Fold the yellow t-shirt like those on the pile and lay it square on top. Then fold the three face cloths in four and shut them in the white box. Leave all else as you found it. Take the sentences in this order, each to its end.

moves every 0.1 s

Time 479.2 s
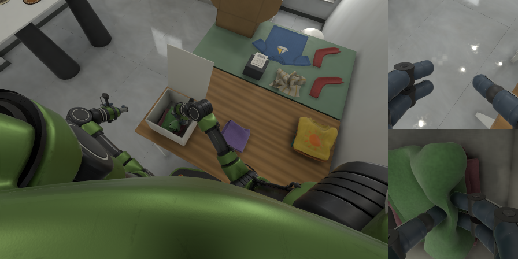C570 R483687331484598509587518454003t500486644i512505647m488507646e552654246 L402672343483572567598517508040t500529646i512472646m488472647e454654247

hold
hold
R500499499499500497500i500475486m500477487
R500498499497500494500t500521489i500485491m500486492
R501497499495500491500t500504498i500503498m500503498
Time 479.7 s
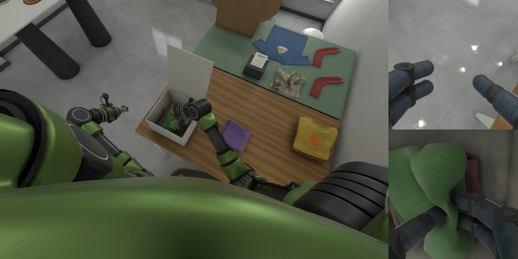C570 R483686331487599508587515454003t500486644i512506647m488507646e550653247 L402672343483572567598517508040t500529646i512472646m488472647e454654247

R502497498494500489500t500491501i500516500m500515500
R502496498493500487500t500488501i500517499m500516500
R502496498493500487500t500487501i500516499m500515500
R503496498493500487500t500493501i500508500m500507500
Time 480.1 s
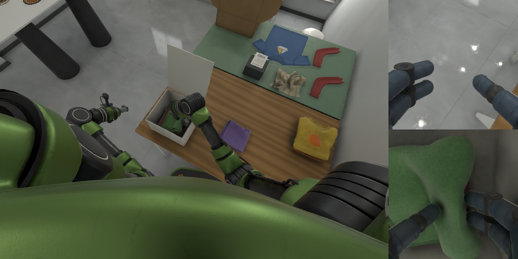C570 R484686330501600499588499453029t500476645i512522646m488522646e546652253 L402672343483572567598517508040t500529646i512472646m488472647e454654247

R503496498494500488500t500499500i500502500m500502500
R502496498494500489500m500499500
R502496498495500491500
R502497498497500494500t500501500
